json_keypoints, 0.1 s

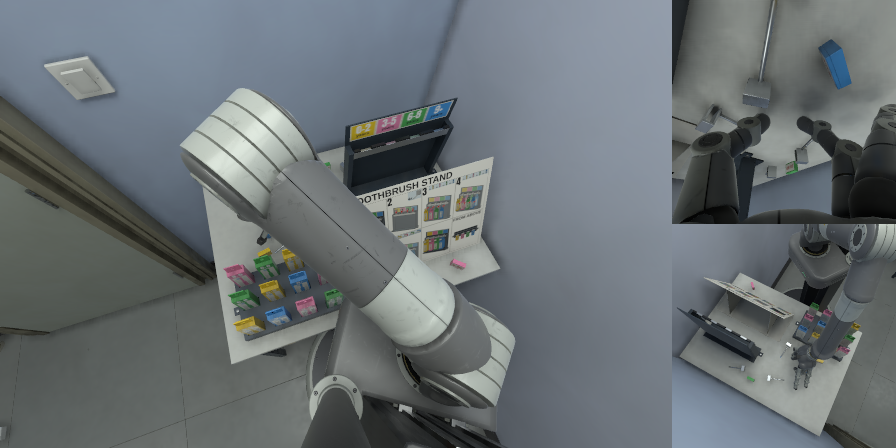R 378 412 39, 35 -8 -93, 32 95 4, 36, tips 0 -31 176, 30 122 159, 0 28 178, -30 122 159. Base. Head 14 64. Camera 0 172 881, 42 10 -90, 24 -97 0
{"arm": {"points": [336.2, 421.6, 151.1, 369.2, 386.0, 37.9, 387.0, 438.6, 40.2], "thumb": [0.0, -30.9, 175.6], "index": [30.3, 122.3, 159.2], "middle": [0.0, 27.9, 177.9], "ring": [-30.3, 122.3, 159.2]}, "base": [0.0, 0.0, 0.000], "head": [0.243, 1.122]}

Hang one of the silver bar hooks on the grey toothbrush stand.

{"arm": {"points": [332.1, 421.7, 172.0, 363.6, 385.0, 58.7, 382.5, 436.9, 60.6], "thumb": [0.0, -30.7, 175.5], "index": [30.3, 125.5, 156.0], "middle": [0.0, 28.3, 178.0], "ring": [-30.3, 125.5, 156.0]}, "base": [0.2, 0.0, 0.001], "head": [0.242, 1.121]}
